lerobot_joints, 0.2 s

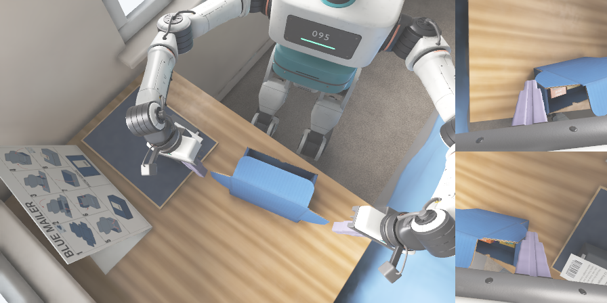R joints 103 23 -86 46 -69 96 -154, 607 -156 183, -1 34 -94, 1 -94 -34, 0. L joints 100 31 -79 49 -74 100 -156, 600 224 184, 0 -34 -94, 1 -94 34, 0. Torso joints 239. Base. Camera 778 39 932, -31 -19 -93, -42 91 -5
{"right_j1.pos": 102.8, "right_j2.pos": 23.0, "right_j3.pos": -86.0, "right_j4.pos": 46.1, "right_j5.pos": -69.1, "right_j6.pos": 96.3, "right_j7.pos": -153.6, "right_grip.pos": 0, "left_j1.pos": 100.4, "left_j2.pos": 30.9, "left_j3.pos": -79.5, "left_j4.pos": 48.9, "left_j5.pos": -74.4, "left_j6.pos": 100.3, "left_j7.pos": -156.4, "left_grip.pos": 0, "t1.pos": 239.0, "forward.pos": 0.0, "left.pos": 0.0, "turn_left.pos": 0.0}

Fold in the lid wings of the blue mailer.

{"right_j1.pos": 102.8, "right_j2.pos": 23.1, "right_j3.pos": -85.8, "right_j4.pos": 47.3, "right_j5.pos": -69.1, "right_j6.pos": 96.0, "right_j7.pos": -152.4, "right_grip.pos": 0, "left_j1.pos": 100.2, "left_j2.pos": 31.2, "left_j3.pos": -79.3, "left_j4.pos": 50.5, "left_j5.pos": -74.3, "left_j6.pos": 100.0, "left_j7.pos": -155.2, "left_grip.pos": 0, "t1.pos": 239.1, "forward.pos": 0.1, "left.pos": 0.1, "turn_left.pos": 0.0}
